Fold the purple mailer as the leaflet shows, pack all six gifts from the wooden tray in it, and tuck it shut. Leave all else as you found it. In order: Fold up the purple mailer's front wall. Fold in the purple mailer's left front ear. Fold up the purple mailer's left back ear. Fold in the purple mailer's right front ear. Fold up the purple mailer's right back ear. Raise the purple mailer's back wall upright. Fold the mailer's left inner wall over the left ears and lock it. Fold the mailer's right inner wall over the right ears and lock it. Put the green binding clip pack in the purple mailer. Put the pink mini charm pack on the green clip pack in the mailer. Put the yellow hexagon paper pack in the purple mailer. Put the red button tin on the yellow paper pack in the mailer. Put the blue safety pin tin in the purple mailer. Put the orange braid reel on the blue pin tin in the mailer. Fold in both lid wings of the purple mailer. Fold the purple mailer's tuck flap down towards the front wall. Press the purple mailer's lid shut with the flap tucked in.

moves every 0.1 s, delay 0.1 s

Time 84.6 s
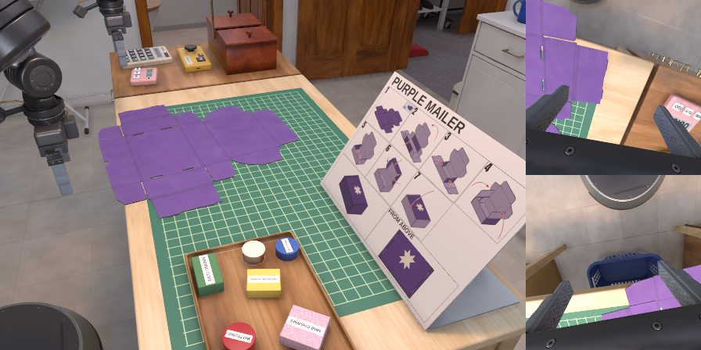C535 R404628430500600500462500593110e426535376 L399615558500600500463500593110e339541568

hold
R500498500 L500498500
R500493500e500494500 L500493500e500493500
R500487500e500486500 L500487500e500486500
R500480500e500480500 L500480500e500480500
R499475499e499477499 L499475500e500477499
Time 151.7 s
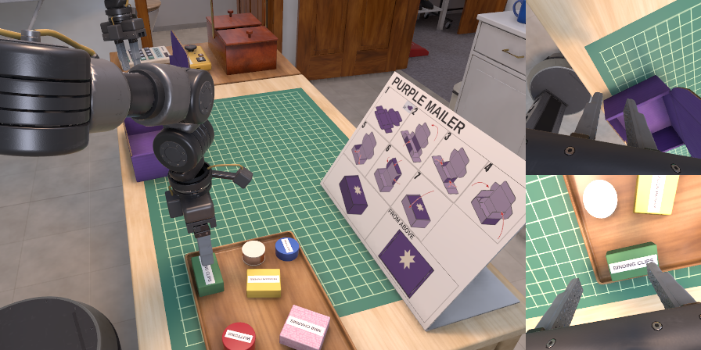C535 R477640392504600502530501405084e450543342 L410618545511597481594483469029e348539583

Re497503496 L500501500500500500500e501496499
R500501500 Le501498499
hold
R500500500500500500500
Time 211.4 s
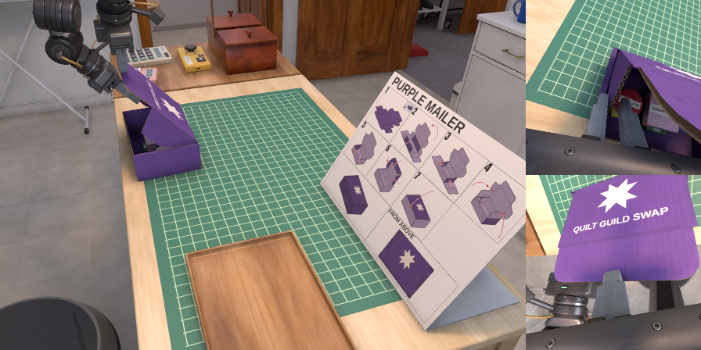C535 R422597490486595528534531411000e447506415 L419628518561576523541494409015e381536550

L475471498501501502500e499446473
R499501498 L479477507500500504495e487464502
R496505498500500501500 L490487521493495508500e467485547
R492510499499500502500 L500492529483490511492e447496575
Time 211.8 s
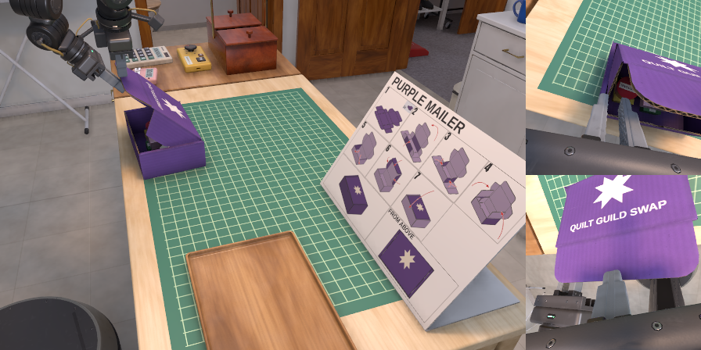C535 R421599490486595528535531412000e448508416 L411618517559578523541496409015e381519542

R489514499499500502500 L511495529475484514500
R488516497499500502500 L518496521470480515495
R487517494499500502500 L526497509471476514500
R488518493499499503500 L533499500473472514500
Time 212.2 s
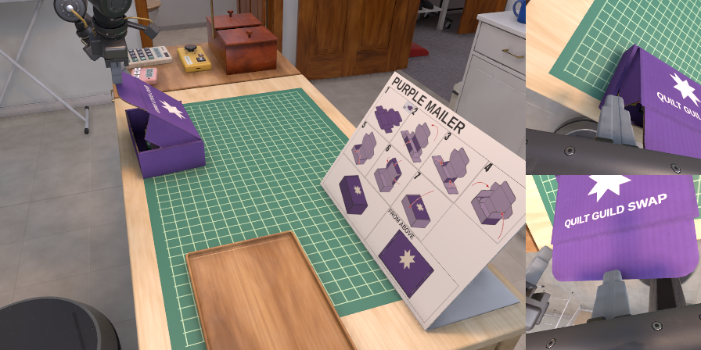C535 R417604490483595527534531411000e449511417 L414616528541591507560479423000e361520568

R490518494499499503500 L540503490476469514500
R492516495e502509505 L545507483478467514500
R495511497499500501500e501505504 L549508477481465514500
Re500502502 L550508474483465514500
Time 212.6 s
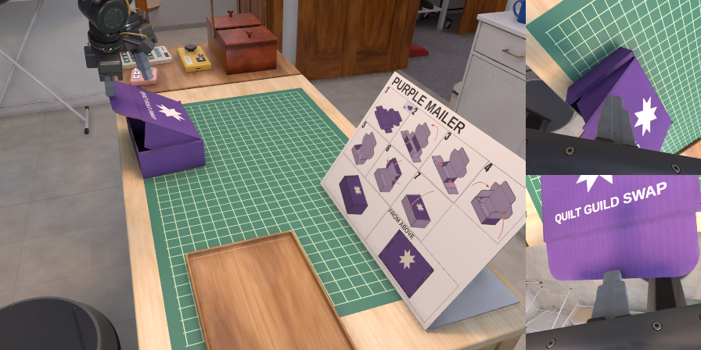C535 R413610488480595525533531411000e450516420 L429617525524596487589473464000e365528567

L550509472485465514500
L549513472487467514500
L540521472490474511500
L530531473494481508500
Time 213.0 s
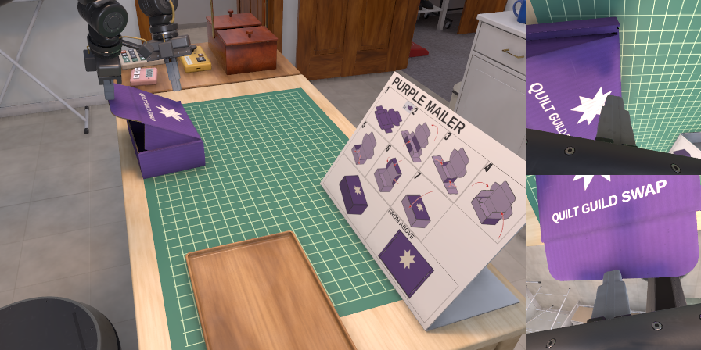C535 R412612487479595525533531411000e450516420 L449621515513596474598490515000e382538550

L520539476498487505500
L514541479500492502500
L507542486500496500500
L502540495
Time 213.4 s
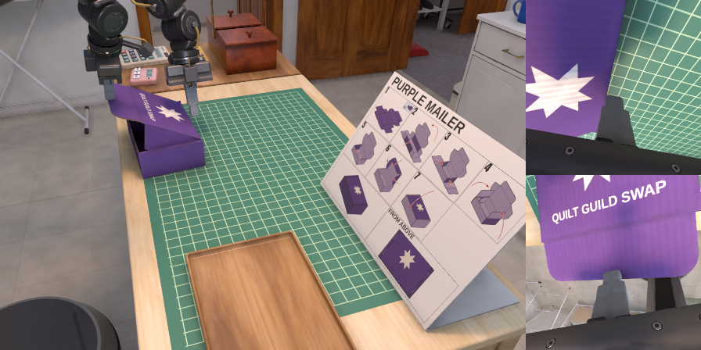C535 R412612487479595525533531411000e450516420 L459635504510595470593501536000e391552532

L495530499
L490519497
R505494502500500502500 L488517496
R510484505499499504500
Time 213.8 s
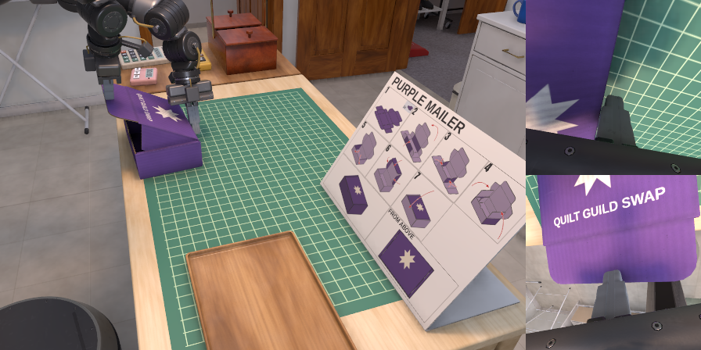C535 R412611487479595525533531411000e450516420 L457647502511595471593500537000e391560530

R507481503498499505500
R499484500498499505500
R487489497498499505500 L499499500
R478492494498499506500
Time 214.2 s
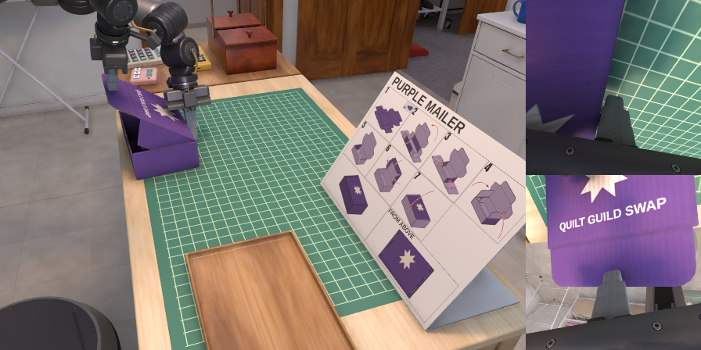C535 R415606488473594523532531410000e450514417 L457648502511595471593500537000e390560532

R475497493498499506500
R478502493498499505500e500502503
R485509495
R490515497
